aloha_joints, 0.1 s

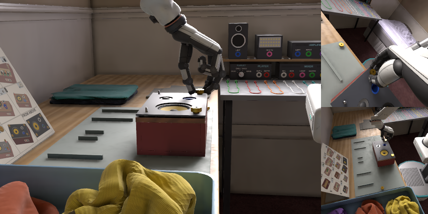R joints 5 27 105 -49 96 124, 485 -130 136, 1 1 -100, -86 -51 -1, 27, tips 21 43 176, 34 91 179, 9 91 178, -14 59 85, -31 57 77. Torso joints 515. Base. Camera 257 999 347, 29 -93 -23, -96 -29 -2
[0.090, 0.469, 1.828, -0.859, 1.668, 2.168, 0.20, 0.021, 0.043, 0.176, 0.034, 0.091, 0.179, 0.009, 0.091, 0.178, -0.014, 0.059, 0.085, -0.031, 0.057, 0.077, 0.515, 0.000, 0.000, 0.000]

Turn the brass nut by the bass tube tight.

[0.015, 0.356, 2.006, -0.985, 1.436, 2.039, 0.20, 0.021, 0.043, 0.176, 0.034, 0.091, 0.179, 0.009, 0.091, 0.178, -0.015, 0.059, 0.090, -0.030, 0.057, 0.081, 0.515, 0.000, 0.000, 0.000]
